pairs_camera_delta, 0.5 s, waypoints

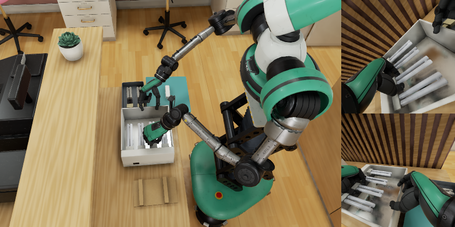R -97 -27 1293, 5 98 20, -100 7 -7, 32, tips 16 14 124, 15 79 125, 6 43 75, -10 40 66, -22 39 60. L -76 122 1213, -2 68 73, 99 -7 9, 12, tips 15 -28 124, 16 -64 125, 6 -45 62, -10 -43 56, -22 -42 51. Base. Camera 1134, 2 -59 -81

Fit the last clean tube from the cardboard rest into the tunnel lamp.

R: position x=+0 y=+0 z=+11 rotation rx=+0.6 ry=+0.0 rz=-0.2 grip=+1 thumb thumb_x=-16 thumb_y=-1 thumb_z=-2 index index_x=-2 index_y=+1 index_z=+0 middle middle_x=+0 middle_y=+0 middle_z=+0 ring ring_x=+0 ring_y=+0 ring_z=+0 little little_x=+0 little_y=+0 little_z=+0 | L: position x=+2 y=+9 z=-6 rotation rx=-0.1 ry=+0.1 rz=-0.1 grip=-12 thumb thumb_x=+2 thumb_y=-15 thumb_z=-4 index index_x=+2 index_y=+13 index_z=-4 middle middle_x=+0 middle_y=+1 middle_z=+1 ring ring_x=+0 ring_y=+0 ring_z=+0 little little_x=+1 little_y=+1 little_z=+1 | base forward=+0 left=+0 turn_left=+0.0
